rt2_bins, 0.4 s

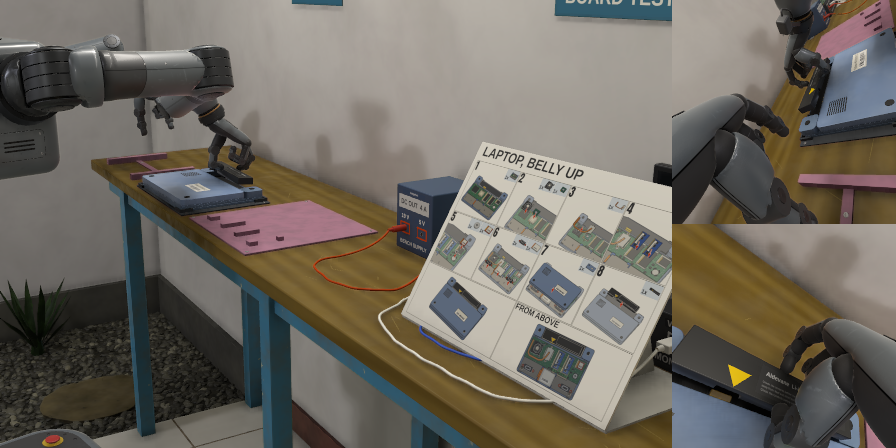R 613 24 44, -13 3 -99, 92 -37 -13, 20, tips 17 22 108, 26 70 109, 6 45 64, -14 43 57. L 589 323 120, 11 -24 -97, -38 89 -26, 57, tips 17 3 123, 28 -96 125, 6 -44 75, -13 -40 66. Base. Camera -519 -1682 490, 63 73 -27, 76 -65 0

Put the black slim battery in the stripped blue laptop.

0 129 129 123 124 127 132 243 128 128 128 128 128 128 128 128 128 128 128 128 128 128 128 128 128 128 103 128 128 128 128 128 128 128 128 128 128 128 128 128 128 128
